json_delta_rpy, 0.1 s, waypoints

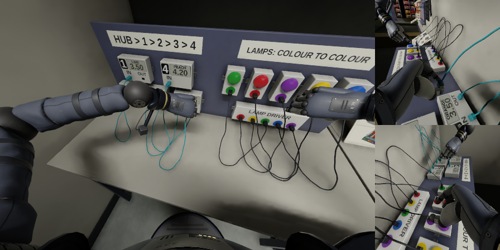R 425 -348 1058, 72 -18 -67, 25 97 1, 18, tips 15 24 124, 15 70 125, 7 44 74, -10 41 66, -21 39 60. L 510 -11 980, 69 -27 -67, 36 93 0, 4, tips 15 -32 124, 17 -58 126, 7 -45 63, -10 -42 57, -21 -41 51. Base. Head 0 48. Camera 129 0 1322, 67 0 -74, 0 -100 0

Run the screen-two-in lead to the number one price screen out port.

{"right": {"position": {"x": 0.7, "y": -0.1, "z": 1.1}, "rotation": {"roll": 0.0, "pitch": 0.2, "yaw": -0.2}, "thumb": {"thumb_x": 0.1, "thumb_y": -0.1, "thumb_z": 0.0}, "index": {"index_x": -0.4, "index_y": -0.6, "index_z": 0.5}, "middle": {"middle_x": 0.0, "middle_y": 0.1, "middle_z": 0.2}, "ring": {"ring_x": 0.0, "ring_y": -0.1, "ring_z": -0.3}, "little": {"little_x": 0.2, "little_y": 0.0, "little_z": 0.1}}, "left": {"position": {"x": -0.5, "y": 21.9, "z": 14.7}, "rotation": {"roll": 0.7, "pitch": 0.0, "yaw": -2.7}, "grip": 0.00, "thumb": {"thumb_x": 2.0, "thumb_y": -17.1, "thumb_z": -5.2}, "index": {"index_x": 2.3, "index_y": 16.8, "index_z": -6.5}, "middle": {"middle_x": 0.0, "middle_y": 0.4, "middle_z": 0.0}, "ring": {"ring_x": 0.6, "ring_y": 0.9, "ring_z": 1.0}, "little": {"little_x": 0.6, "little_y": 0.5, "little_z": 0.3}}, "base": {"forward": 0.3, "left": 0.0, "turn_left": -0.1}, "head": {"pan": -0.2, "tilt": -0.3}}
